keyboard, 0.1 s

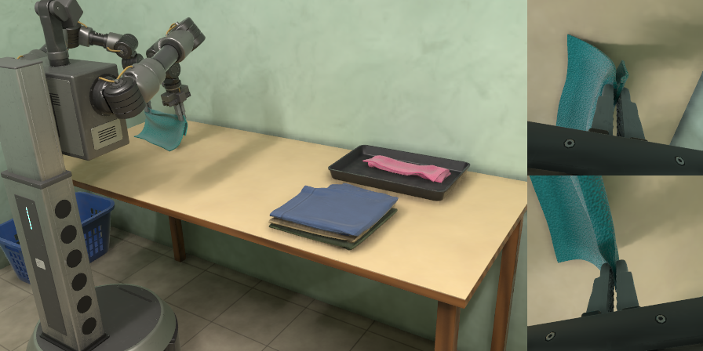R -373 678 2228, 13 98 13, 67 -18 72, 5. L -542 678 2384, 13 98 13, 67 -18 72, 6. Base. Camera 797, -2 39 92, 100 6 0

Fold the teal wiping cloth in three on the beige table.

R> d4 f5 w4 k1 j1 x5 L> d4 f5 w4 k1 j1 x1
